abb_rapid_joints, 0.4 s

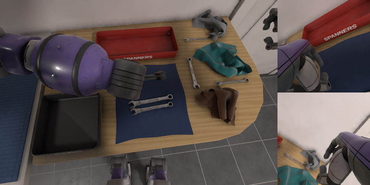R joints 105 102 -91 130 -151 25 -119, 470 -364 203, 42 4 -91, 90 9 42, 9, tips 17 30 106, 18 64 108, 6 43 75, -10 40 66. L joints 97 27 -101 129 34 -107 124, 385 45 56, -5 -2 -100, -92 -38 6, 8, tips 17 -30 107, 18 -63 108, 7 -43 74, -10 -41 66. Torso joints 388. Base. Head 0 66. Camera 159 0 494, 41 0 -91, 0 -100 0
T_ROB_R: MoveAbsJ [104.7,102.3,-91.2,129.8,-150.9,25.3,-118.7], vmax, fine, tool0;
T_ROB_R: g_MoveTo 9.1;
T_ROB_R: Set_thumb [17.5,29.5,106.2];
T_ROB_R: Set_index [18.0,64.2,107.9];
T_ROB_R: Set_middle [6.1,43.2,74.5];
T_ROB_R: Set_ring [-9.7,40.2,66.2];
T_ROB_L: MoveAbsJ [97.5,26.8,-100.7,129.1,34.0,-106.9,123.9], vmax, fine, tool0;
T_ROB_L: g_MoveTo 7.9;
T_ROB_L: Set_thumb [17.1,-30.4,107.0];
T_ROB_L: Set_index [17.6,-63.4,107.9];
T_ROB_L: Set_middle [6.5,-43.0,73.7];
T_ROB_L: Set_ring [-10.0,-40.7,65.6];
Set_torso [388.0];
Set_base [0.0,0.0,0.0];
Set_head [0.0,66.0];

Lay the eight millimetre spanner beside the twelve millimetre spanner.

T_ROB_R: MoveAbsJ [104.7,102.3,-91.0,129.9,-150.6,25.4,-118.8], vmax, fine, tool0;
T_ROB_R: g_MoveTo 9.2;
T_ROB_R: Set_thumb [17.5,29.7,106.1];
T_ROB_R: Set_index [17.9,64.3,108.0];
T_ROB_R: Set_middle [6.1,43.2,74.6];
T_ROB_R: Set_ring [-9.8,40.2,66.9];
T_ROB_L: MoveAbsJ [98.2,37.8,-100.1,128.7,33.0,-104.5,124.2], vmax, fine, tool0;
T_ROB_L: g_MoveTo 7.7;
T_ROB_L: Set_thumb [17.1,-30.2,106.9];
T_ROB_L: Set_index [17.5,-63.2,107.9];
T_ROB_L: Set_middle [6.5,-43.1,73.0];
T_ROB_L: Set_ring [-10.0,-40.7,64.8];
Set_base [-0.1,0.0,0.0];
Set_head [0.0,65.9];
